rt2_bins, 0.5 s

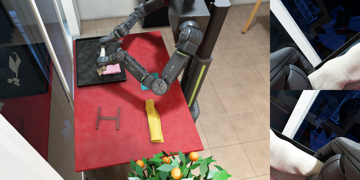R 578 -42 99, 34 19 -92, 94 -4 34, 8, tips 10 24 104, 21 45 105, 5 45 106, -8 36 47, -19 35 43. L 587 99 101, 32 -22 -92, -94 5 -34, 18, tips 12 -5 105, 18 -35 103, 4 -34 103, -9 -36 47, -18 -35 43. Base. Camera 430 1086 1161, -4 -59 -81, -100 6 1

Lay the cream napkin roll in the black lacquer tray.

0 127 130 129 129 128 128 253 128 128 128 128 128 128 128 128 128 128 128 128 128 128 128 127 129 129 128 128 128 246 128 128 128 128 128 128 128 128 128 128 128 128 128 128 128 138 113 119
